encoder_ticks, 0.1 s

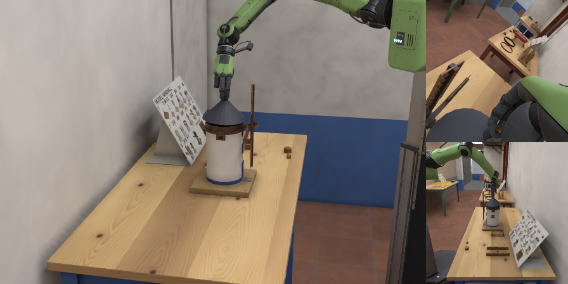R joints -48 116 81 39 73, 475 -457 1137, 7 -3 -100, 62 78 2, 14, tips 15 31 124, 24 61 125, 7 60 125, -10 43 56. Torso joints 891. Base. Camera 1477 1161 1643, -48 -81 -34, -86 51 0
1507,3367,2970,2486,2881,14,15,31,124,24,61,125,7,60,125,-10,43,56,891,0,0,2048

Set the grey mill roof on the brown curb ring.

1506,3366,2973,2481,2884,0,17,46,119,22,52,122,6,54,123,-10,42,56,891,0,0,2048
